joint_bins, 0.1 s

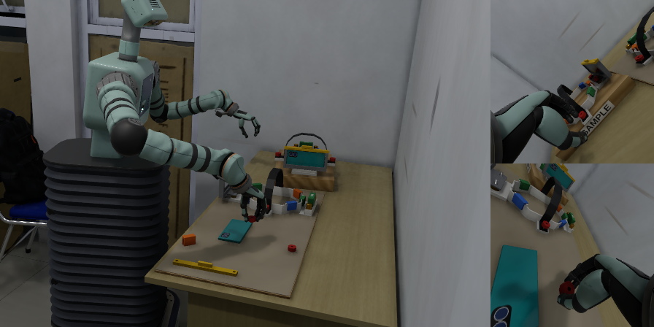R joints 34 80 -46 105 83 -41 17, 484 -345 82, 0 0 -100, 88 47 0, 18, tips 13 22 104, 18 52 105, 3 52 105. L joints 4 48 8 121 61 -68 30, 480 357 155, 30 -5 -95, -94 16 -31, 26, tips 13 -20 104, 18 -58 105, 3 -59 106. Torso joints 238. Base. Camera 430 -1714 685, 2 95 -30, 100 0 6

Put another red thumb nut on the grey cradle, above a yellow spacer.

132 122 126 135 124 122 130 9 128 128 128 128 128 128 128 128 128 128 128 128 128 128 128 128 83 128 128 128 128 128 128 128 128 128 128 128 128 128
